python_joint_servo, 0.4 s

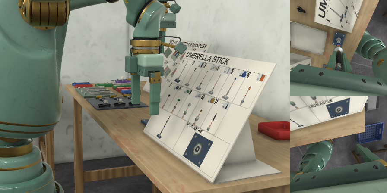R joints 13 130 -32 140 113 -49 46, 291 -407 161, 0 0 -100, 0 -100 0, 110. L joints 116 2 -94 83 -109 107 -41, 473 -56 261, 0 -1 -100, -100 -5 0, 16. Torso joints 253. Base. Camera -26 -1220 353, 36 91 -19, 93 -36 1
right.servo_j([0.225, 2.274, -0.566, 2.449, 1.967, -0.850, 0.803])
right.gripper.move(0.110)
left.servo_j([2.033, 0.040, -1.642, 1.449, -1.899, 1.862, -0.717])
left.gripper.move(0.016)
torso.move(0.253)
base.move(0.000, 0.000, 0.000)

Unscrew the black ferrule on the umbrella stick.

right.servo_j([0.225, 2.275, -0.566, 2.450, 1.966, -0.849, 0.804])
left.servo_j([1.988, 0.046, -1.587, 1.454, -1.973, 1.922, 0.171])
left.gripper.move(0.009)
